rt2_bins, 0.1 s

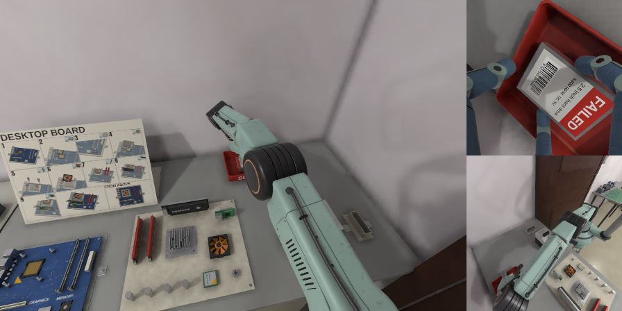R 648 -49 44, -5 -50 -87, 6 86 -50, 73, tips 0 -43 147, 40 22 147, -40 22 147. Base. Camera 60 189 633, 72 -19 -67, -25 -97 0

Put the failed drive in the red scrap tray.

0 128 128 125 128 128 128 150 128 128 128 127 128 128 129 128 128 128 128 128
